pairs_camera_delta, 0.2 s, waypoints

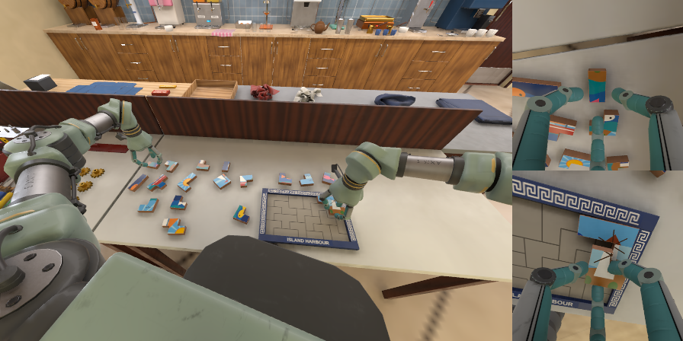R 275 134 601, 0 67 75, 93 27 -24, 30, tips 0 -22 146, 20 12 146, -20 12 146. L -469 -47 770, 0 66 75, -28 -72 63, 46, tips 0 31 147, 27 -15 147, -27 -16 147. Base. Head 19 48. Camera 589, 0 -66 -75

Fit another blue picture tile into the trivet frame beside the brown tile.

R: position x=+4 y=+0 z=+2 rotation rx=+0.3 ry=-0.4 rz=-1.0 grip=-15 thumb thumb_x=+0 thumb_y=+12 thumb_z=-5 index index_x=-14 index_y=-10 index_z=-7 middle middle_x=+13 middle_y=-8 middle_z=-6 | L: position x=-1 y=+0 z=+1 grip=+1 thumb thumb_x=+0 thumb_y=+0 thumb_z=+0 index index_x=+1 index_y=-1 index_z=+0 middle middle_x=+0 middle_y=-1 middle_z=+0 | base forward=+0 left=+0 turn_left=+0.0
